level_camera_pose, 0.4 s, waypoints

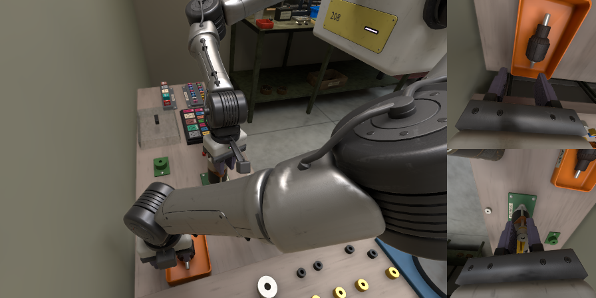R 12 426 389, 0 100 0, -84 0 -54, 21. L -100 489 182, 0 100 0, 97 0 23, 50. Base. Camera 591, 2 69 73, 100 -3 0
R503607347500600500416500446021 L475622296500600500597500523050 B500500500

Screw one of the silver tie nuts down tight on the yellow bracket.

R500607347500600500403500525000
